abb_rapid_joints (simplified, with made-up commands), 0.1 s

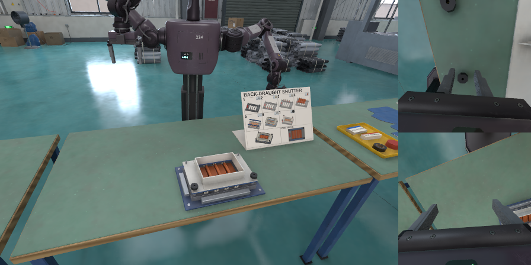R joints 5 136 22 126 -77 51 140, 343 -293 1213, 0 0 -100, 0 100 0, 110. L joints 75 138 -117 124 -52 -10 -15, 86 495 859, 0 0 -100, 100 8 0, 38. Torso joints 771. Base. Camera 1304 16 1449, -84 2 -54, 1 100 3
T_ROB_R: MoveAbsJ [4.6,136.2,22.5,125.7,-76.7,51.4,139.9], v10, fine, tool0;
T_ROB_R: g_MoveTo 110.0;
T_ROB_L: MoveAbsJ [74.7,137.6,-117.1,124.1,-51.9,-10.2,-15.5], v10, fine, tool0;
T_ROB_L: g_MoveTo 37.9;
Set_torso [770.8];
Set_base [0.0,0.0,0.0];

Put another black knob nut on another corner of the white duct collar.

T_ROB_R: MoveAbsJ [4.7,136.3,22.6,125.5,-76.8,51.7,139.7], v10, fine, tool0;
T_ROB_L: MoveAbsJ [69.5,134.5,-119.6,127.2,-45.4,-12.5,-9.8], v300, fine, tool0;
Set_torso [769.5];
Set_base [0.1,0.0,0.0];
